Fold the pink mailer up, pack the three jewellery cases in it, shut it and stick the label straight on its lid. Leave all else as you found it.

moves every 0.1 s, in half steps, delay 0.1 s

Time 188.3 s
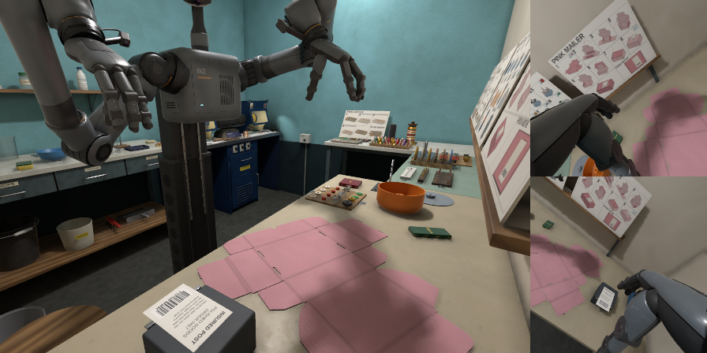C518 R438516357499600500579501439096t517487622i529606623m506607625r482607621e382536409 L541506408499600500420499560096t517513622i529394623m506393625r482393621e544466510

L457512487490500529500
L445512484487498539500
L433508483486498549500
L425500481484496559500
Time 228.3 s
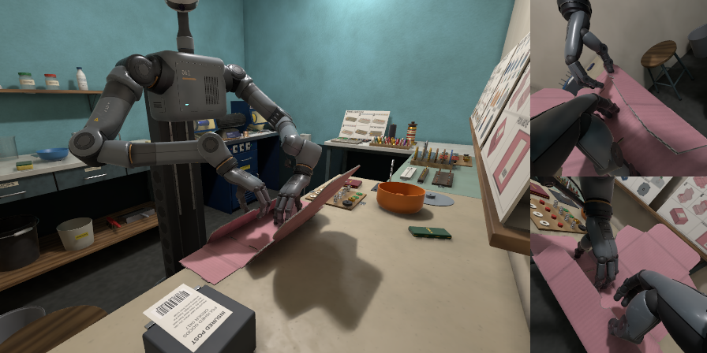C518 R489587417505600498595495471032t516528622i526576625m506576624r485576621e375541423 L520599434506599492563502578096t517513621i529394623m506392624r482394621e515531538

R472504520t501498501 Lm500505502
R475510518t501496501
R477510514t501494501
R481506513t500494501
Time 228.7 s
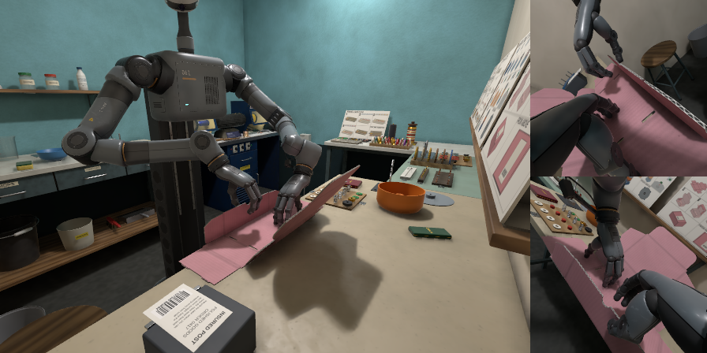C518 R482586422505600498596494471034t517525623i526576625m506576624r485576621e368541426 L520599434506599492563502578096t517513621i529394623m506392624r482394621e515531538

R481498507t500494500
R480472493 Lt500495501m500506502
R476448476502496502500t500497500
R457458455502484504500
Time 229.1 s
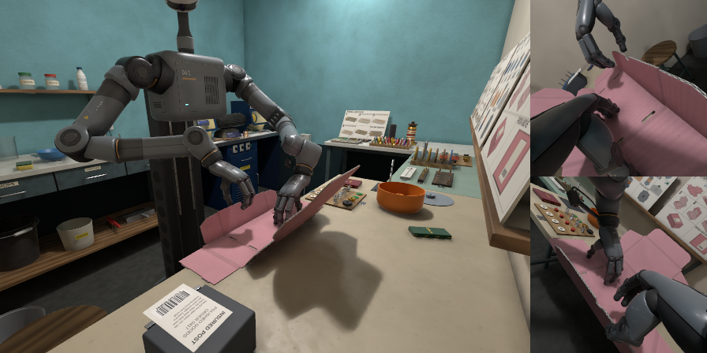C518 R477582423505600498596494471040t517519623i526576625m506576624r485576621e362539427 L520599434506599492563502578096t517513621i529394623m506392624r482394621e515531538

R436478435502470504500 Lt499495501
R427492427502464504500
R425498424502464506500
R423504428502464506500
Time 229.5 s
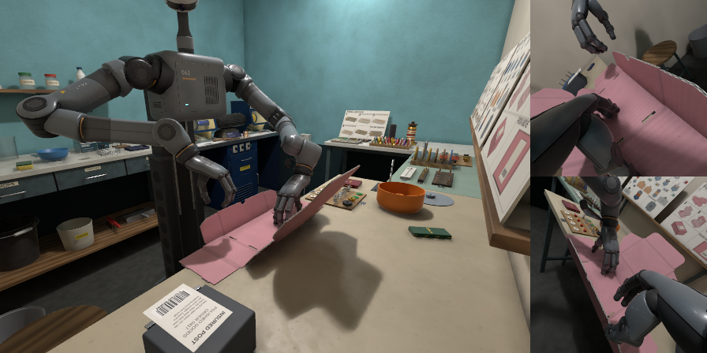C518 R462576410502600500600498493042t517518623i526576625m506576624r485576621e351518417 L519599434506599492563502578096t517512621i529394623m506393624r482394621e515531538

R421512432499466508500
R418524440499470510500
R416534446499472510500 Lm500506503
R415540452499474510500e494472504
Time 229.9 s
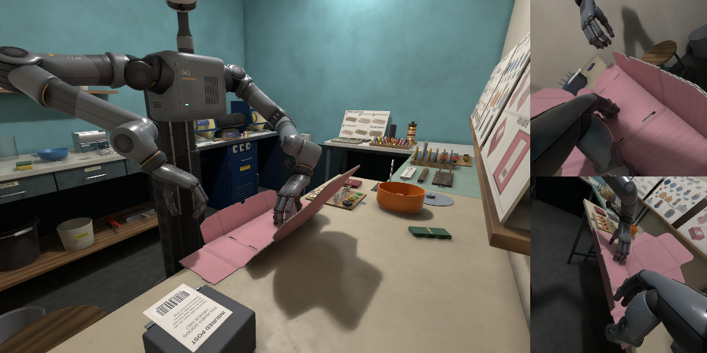C518 R443579397497600499598503519042t517518623i526576625m506576624r485576621e347489411 L519599434506599492563502578096t517512621i529394623m506393624r482394621e515531538

R421540458499476510500 Lt500496501
R452526474500484506500
Lm500506502
R502504496
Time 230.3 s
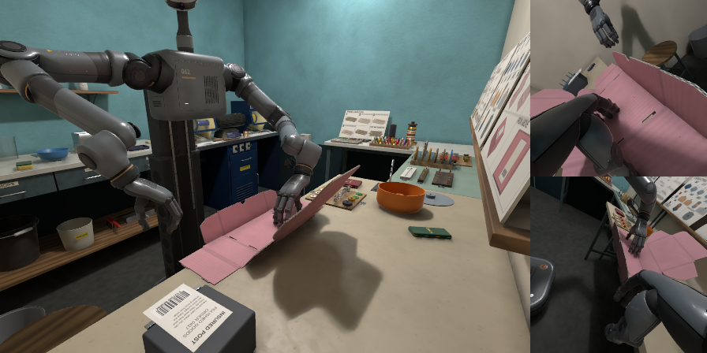C518 R429585390493600497594508533042t517518623i526576625m506576624r485576621e345486412 L519599434506599491563503578096t517512621i529394623m506393625r482394621e514531538

hold
Lm500505501
hold
R504504494500500502500
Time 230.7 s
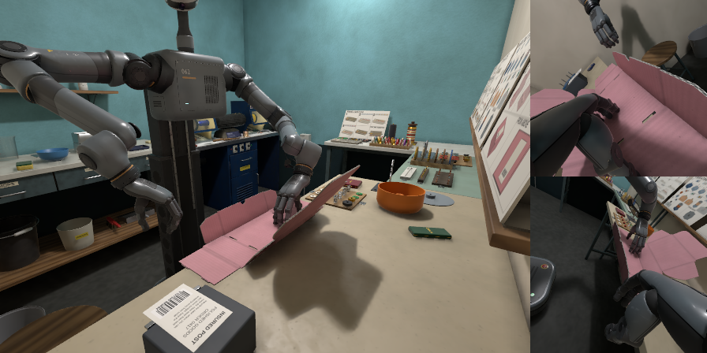C518 R429585390492600497594508533042t517518623i526576625m506576624r485576621e345486412 L519599434506599492563503578096t517512621i529394623m506393625r482394621e514531538

R505506492 Lt500495501
hold
hold
Lt500496501
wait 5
Lm500505502
hold
Lt501496500
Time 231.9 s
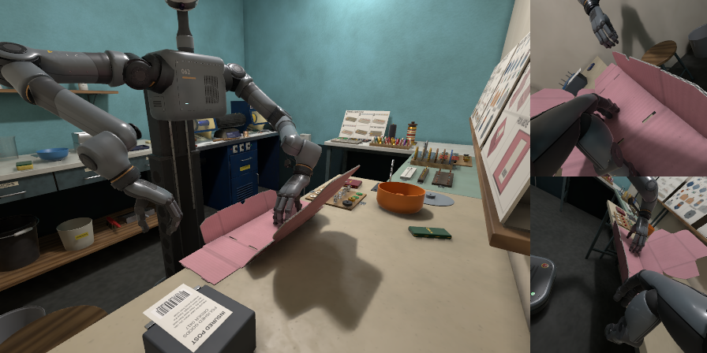C518 R429586390492600497594509533042t517518623i526576625m506576624r485576621e345487412 L519599434506599492563502578096t517512622i529394623m506393624r482394621e514531538

hold
hold
Lt501495501
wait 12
Lm500506503
hold
hold
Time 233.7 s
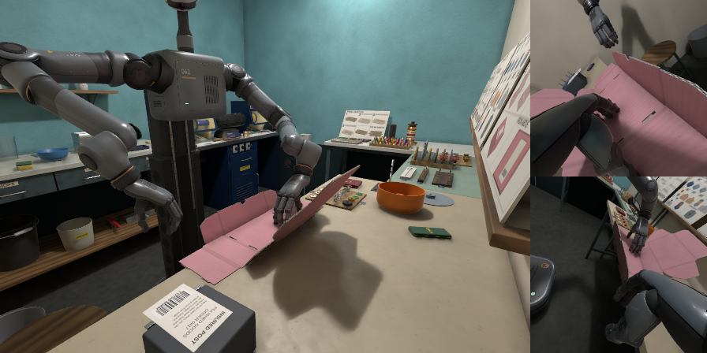C518 R429586390492600497594509532042t517518623i526576625m506576624r485576621e345487412 L519599434507599492563502578096t517512621i529394623m506393624r482394621e514531538

Lm500506502
hold
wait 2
Rt515505501i501511500m500505502r500501500
Rt541527493i503533496m500521503r499513501
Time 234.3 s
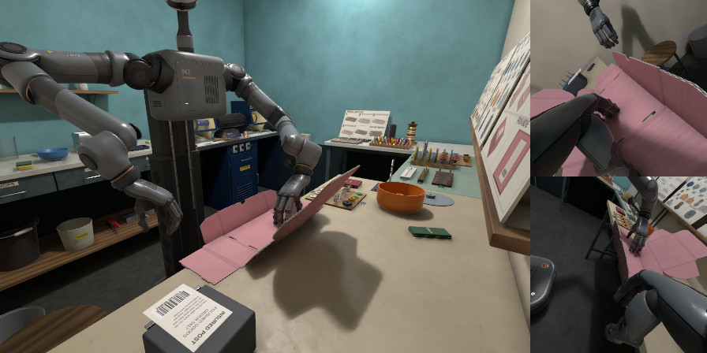C518 R429586390492600497594509532042t517518623i526576625m506576624r485576621e345487412 L519599434506599492563502578096t517512621i529394623m506393625r482394621e514531538

Rt552548478i506555482m500547498r497537498 Lm500506501
Rt538564461i505550476m500560485r495555486
Rt501564456i503530481m500549480r495552477
Rt487543470i501512490r497532479
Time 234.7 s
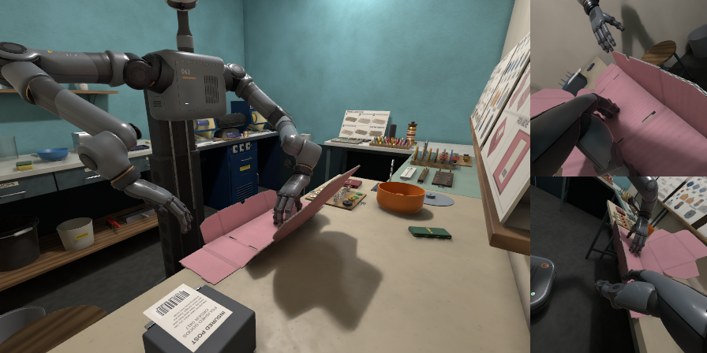C518 R429586390492600497594509532044t575571596i532632607m506631620r481621615e345487412 L519599434507599492563502578096t517512621i529394623m506393624r482394621e514531538

Rt487519488i501507493m500510491r499510492
Rt494502501i500501499m500498501r500498501
Rt495492510i499490509m500452518r503475516
Rt489485515i498481516m500405499r507423512
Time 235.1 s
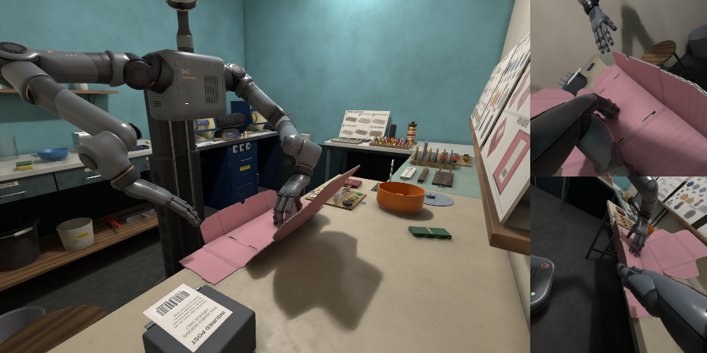C518 R429586390492600497594509532025t560600577i533640600m506644610r479638603e345487412 L519599434507599492563502578096t517512621i529394623m506393624r482394621e514531538

Rt480480515i497477516m500404459r508402474
Rt480483512m500441443r505427442
Rt486492504i499490505m500483460
Rt493495502i499493504m500498487
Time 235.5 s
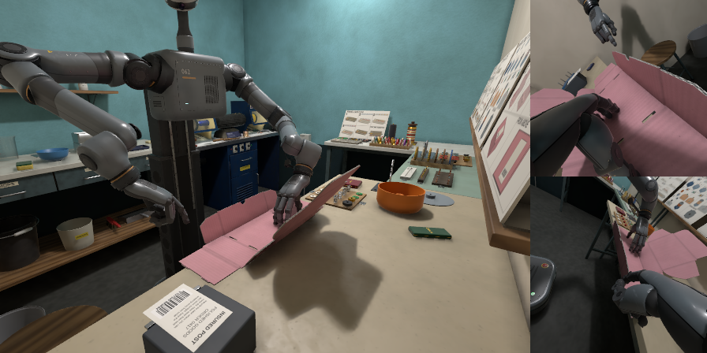C518 R429586390492600497594509532000t540580594i530616618m506540575r487537573e345487412 L519599434507599492563502578096t517512621i529394623m506393624r482394621e514531538

Rm500500493 Lm500507502
Rt499499500m500501495 Lm500507503
Rt499499500i500497501r500500499
Ri501513493
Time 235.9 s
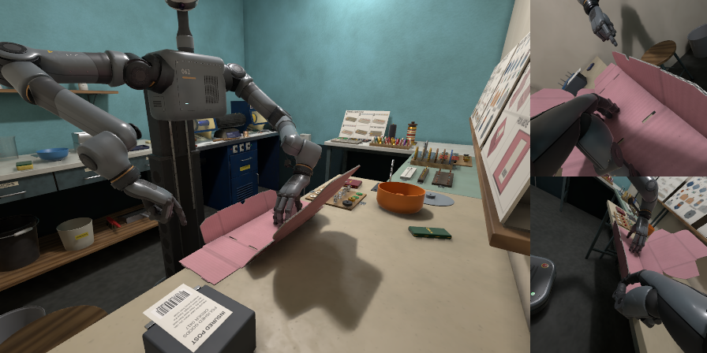C518 R429586390492600497594509532000t536578595i530610621m506540565r487538560e345487412 L519599434507599492563502578096t517512621i529394623m506393624r482394621e514531538

hold
Ri501513493
Ri501512492
Ri501511492
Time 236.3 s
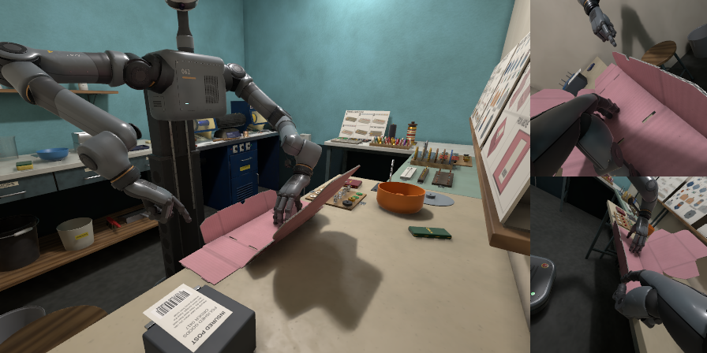C518 R429586390492600497594509533000t535577595i531623614m506540565r487538559e345487412 L519599434506599492563502578096t517512621i529394623m506393625r482394621e514531538

Ri501510492
Ri501508493
Ri501507493 Lm500506502
Ri501507493
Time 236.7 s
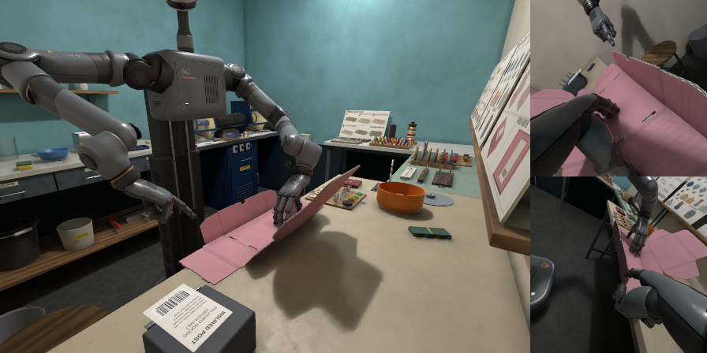C518 R429586390492600497594509533000t535577595i532636604m506540565r487538559e345487412 L519599434506599492563502578096t517512621i529394623m506393625r482394621e514531538

Ri501505494
hold
Ri500503496
Lm500506501
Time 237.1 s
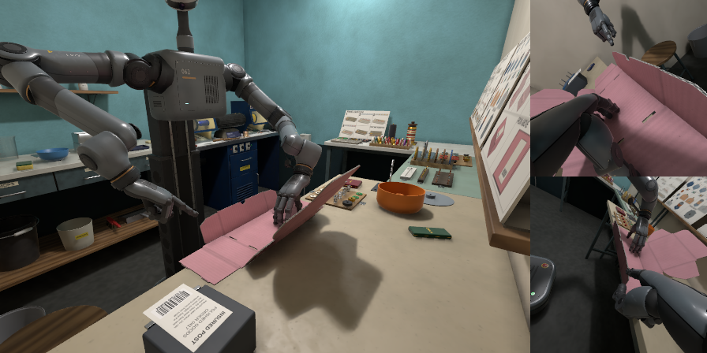C518 R429586390492600497594509532000t535577595i533640600m506540565r487538559e345487412 L519599434506599492563502578096t517512621i529394623m506393625r482394621e514531538

hold
Ri500504495
hold
Ri500502497
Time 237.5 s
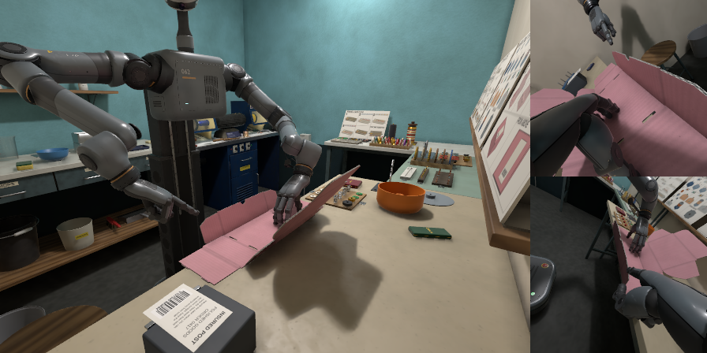C518 R429586390492600497594509532000t535577595i533644595m506540565r487538559e345487412 L519599434507599492563502578096t517512621i529394623m506393624r482394621e514531538

Ri500499500
Ri500498502
Ri500498502
Ri500499502
Lm500507502
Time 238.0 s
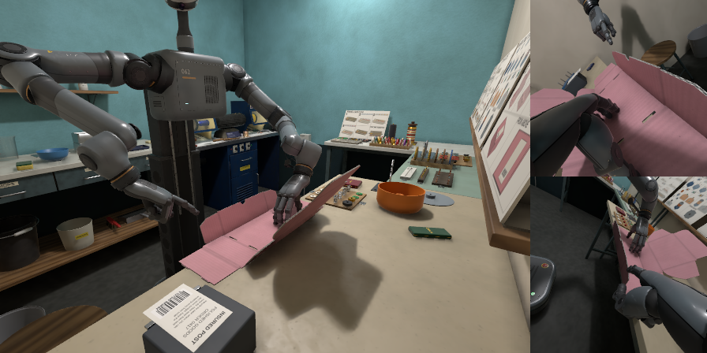C518 R429586390492600497594509532000t535577595i533643595m506540565r487538559e345487412 L519599434507599492563502578096t517512621i529394623m506393624r482394621e514530538

Lm500507503
hold
hold
R507528515500502504500
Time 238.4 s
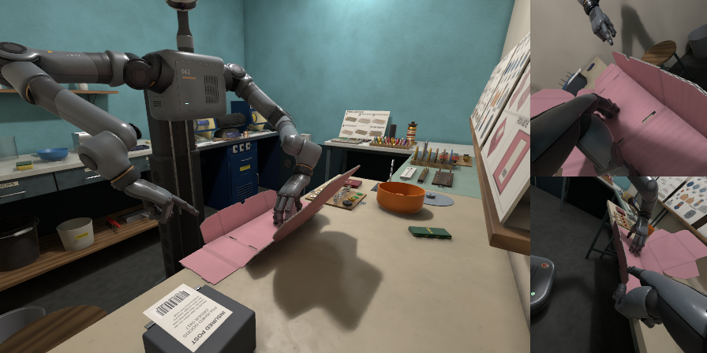C518 R429586390492600497594509533000t535577595i533643596m506540565r487538559e345487412 L519599434506599492563502578096t517512621i529394623m506393625r482394621e514531538

R512554533499504508500
R516560531499504508500
R519554517498504504500
R522540498 Lm500506502
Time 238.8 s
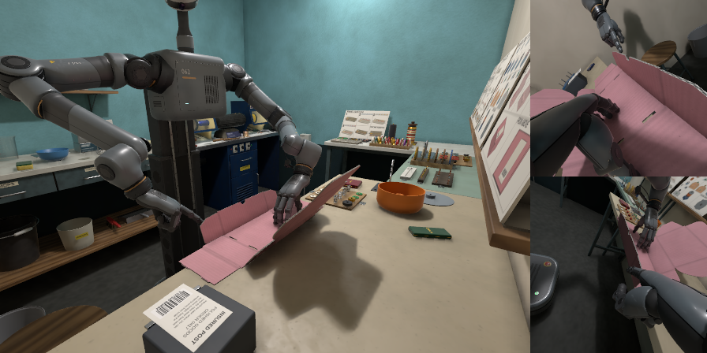C518 R431596396487599497594514530000t535577595i533643597m506540565r487538559e346495412 L519599434506599492563502578096t517512621i529394623m506393625r482394621e514531538

R523524482500500500500
R524508468500496500500
R527496462500492500500
R531490462500486500500
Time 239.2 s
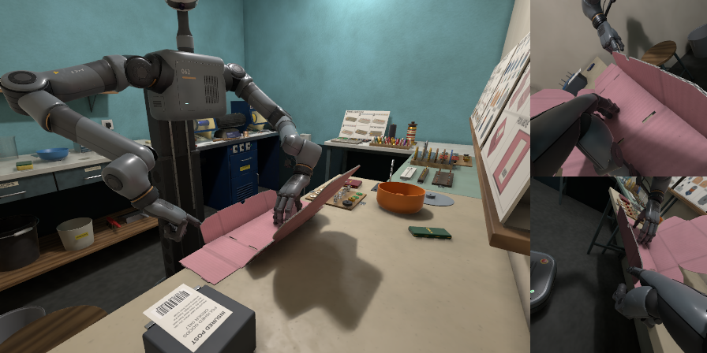C518 R436600391487599496594514531000t535577595i533643597m506540565r487538559e350503411 L519599434506599492563502578096t517511621i529394623m506393625r482394621e514531538

R534490466500484500500
R538492469500482500500i500502497
R540492471500480500500i501504494
R544492477500480500500i501504494
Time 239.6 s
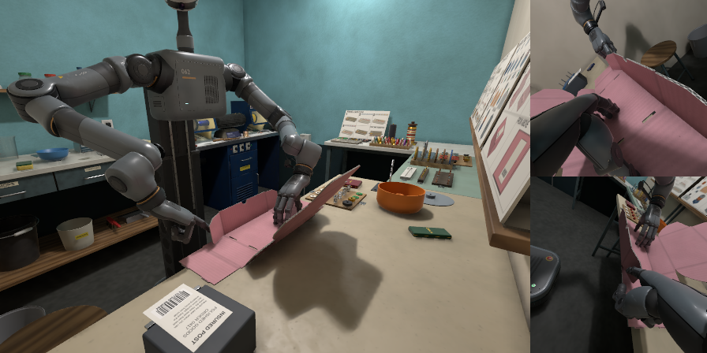C518 R443597385487599494589514544000t535577595i533642597m506540565r487538559e356508408 L519599434507599492563502578096t517511621i529394623m506393625r482394621e514531538

R547492483500480500500
R549492489500480500500 Lm500506501
R549494493502480500500i500501499
R548496497502478500500i500499501
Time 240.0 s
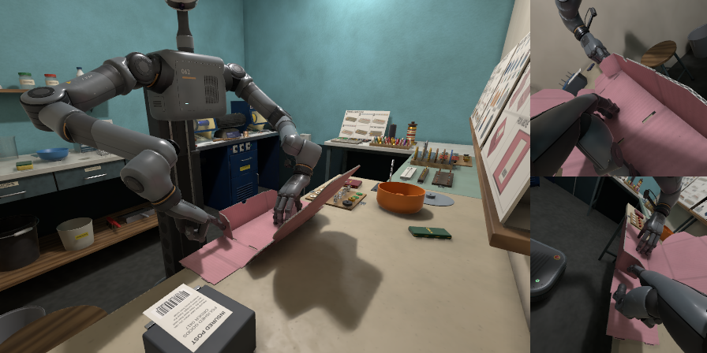C518 R452595382488599492581514558000t535577595i534644594m506540565r487538559e366513406 L519599434507599492563502578096t517512621i529394623m506393624r482394621e514531538

R548498505500478500500i500497504 Lm500506502
R545504513500480500500i499496505
R541512517500482500500i499496505
R536518523500484500500i500497504
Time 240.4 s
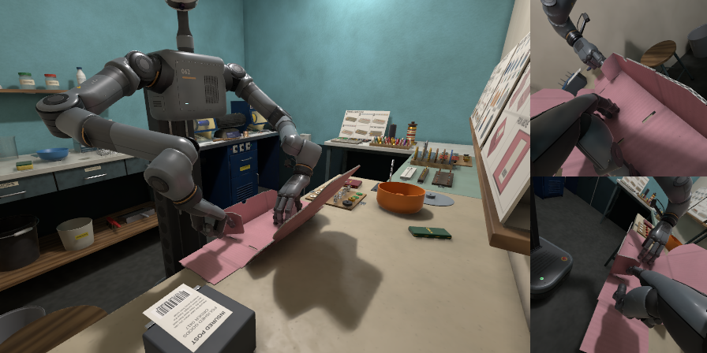C518 R462595384490599491570513570000t535577595i533640599m506540565r487538559e376517404 L519599434507599492563502578096t517512621i529394623m506393624r482394621e514531538

R530522526500484500500i500499501
R522526530500484500500i500504496
R514528531500484500500i501508490
R502524528500490500500i501510488
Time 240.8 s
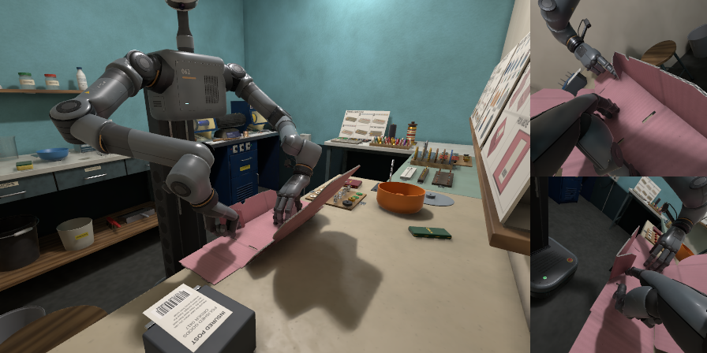C518 R468600391492599490561513578000t535577595i533640600m506540565r487538559e382521404 L519599434507599492563502578096t517512621i529394623m506393624r482394621e514531538

R492518524500496500500i501508489
R493510514 Lm500506503
R500504500i500500499
R507498480500502502500
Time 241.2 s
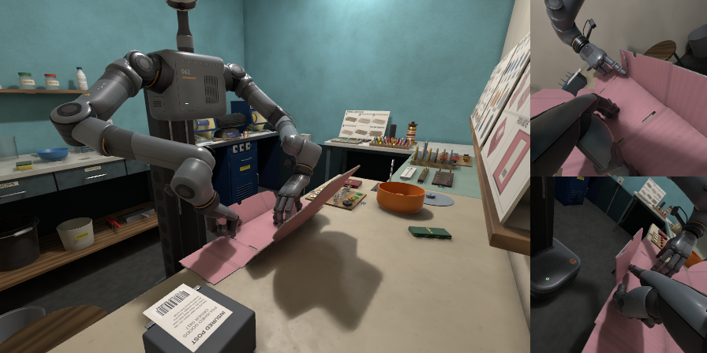C518 R467602395492599489558513580001t535577595i534648590m506540565r487538559e381522406 L519599434507599492563502578096t517511621i529394623m506393624r482394621e514531538

R513492461500506502500i500501499
R504490450500514500500i500503496
R488494449500520500500i501504494
R476496450500520500500i500499500
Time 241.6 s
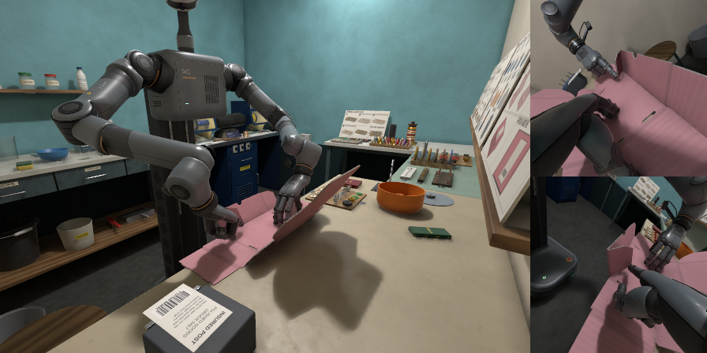C518 R467600387491599490564513575001t535577595i534649589m506540565r487538559e383521405 L519599434506599492563502578096t517511621i529394623m506393625r482394621e514531538

R471500452500518500500i499496506
R472498450500520500500i499494508 Lm500506501
R474494450502524498500i499495506
R479490460502530496500
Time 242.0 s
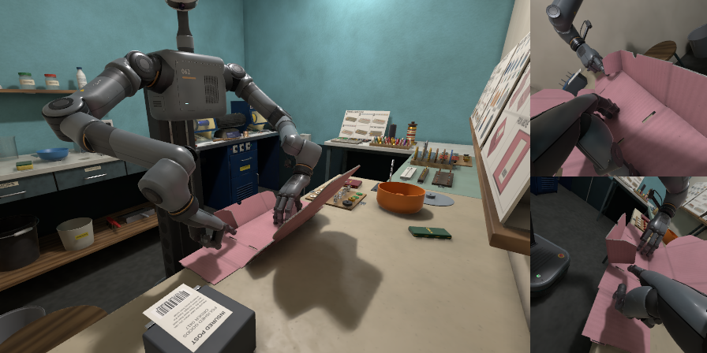C518 R460599377490599492576513564000t535577595i534645594m506540565r487538559e378519405 L519599434506599492563502578096t517511621i529394623m506393625r482394621e514531538

R484488471502534496500e464482497
R488486477504536496500
R487484479504536494500 Lm500506502
R487484479504534494500
